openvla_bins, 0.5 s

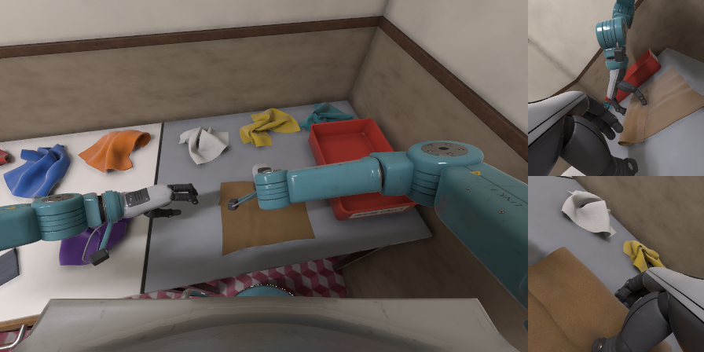R -8 43 610, 0 54 84, -11 -84 53, 49, tips 15 14 125, 21 79 126, 4 79 126. L -202 76 518, 35 28 89, -80 59 12, 40, tips 15 -19 124, 21 -74 125, 4 -74 125. Base. Head 0 57. Camera 555, 0 -54 -84

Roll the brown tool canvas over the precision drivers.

128 125 129 130 128 128 60 128 137 127 128 121 127 128 123 127 128 128 128 128 128 128 107 128 128 128 128 128 128 128 128 128 128 128 128 128 128
